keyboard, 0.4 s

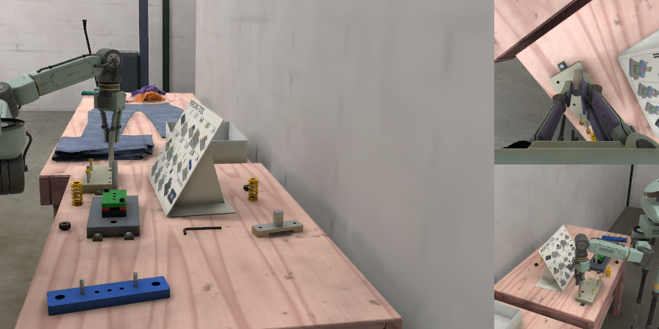R -423 373 1725, 0 100 0, 95 0 -31, 14. Base. Camera 497, 1 25 97, 100 -4 0

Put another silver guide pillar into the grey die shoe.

> r28 s2 x4
